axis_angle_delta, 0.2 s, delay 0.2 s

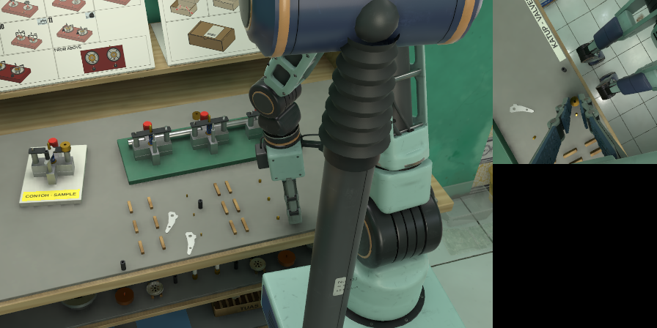R 308 42 39, -4 -17 -98, -98 19 0, 18. Camera -565 379 979, 72 -20 -66, -24 -97 2

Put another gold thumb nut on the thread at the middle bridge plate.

position: 6.9 2.3 4.4; rotation: 0.03 -0.05 1.00 3.8; gripper: 0.0
